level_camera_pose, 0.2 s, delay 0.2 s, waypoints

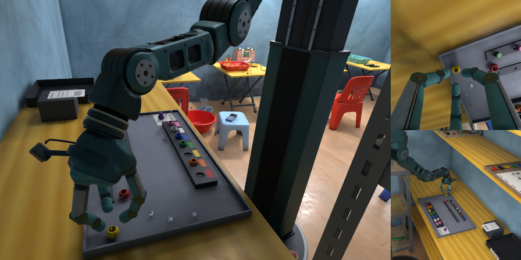R -128 333 316, 0 100 0, 51 0 86, 28, tips 0 -23 152, 19 11 153, -19 11 152. Base. Camera 394, 2 46 89, 100 -5 0
R468583329500600500551500586028t500500500i500500500m500500500 B500500500

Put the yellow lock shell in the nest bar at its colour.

R468584329500600500549500587028m501499500
